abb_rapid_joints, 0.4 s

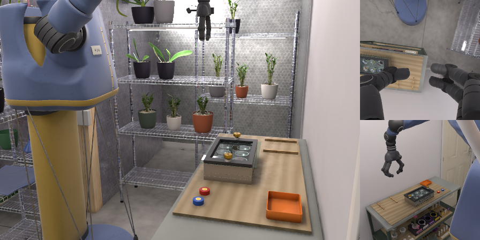R joints 133 3 -104 100 -71 40 99, 612 192 500, 0 0 -100, 0 100 0, 40, tips 0 -32 159, 15 30 160, -15 30 160. Torso joints 761. Base. Camera 870 -1510 551, -21 94 -26, 98 22 -1
MoveAbsJ [132.8,3.2,-103.7,100.2,-70.6,39.9,98.8], vmax, fine, tool0;
g_MoveTo 39.6;
Set_thumb [0.0,-32.0,158.7];
Set_index [15.2,30.1,160.3];
Set_middle [-15.2,30.1,160.3];
Set_torso [760.6];
Set_base [0.0,0.0,0.0];

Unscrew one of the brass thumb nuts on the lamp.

MoveAbsJ [132.4,3.8,-104.1,100.6,-70.5,39.4,98.4], vmax, fine, tool0;
g_MoveTo 39.5;
Set_thumb [0.0,-31.8,158.6];
Set_index [15.2,30.0,160.4];
Set_middle [-15.2,30.0,160.4];
Set_base [0.0,-0.2,0.0];
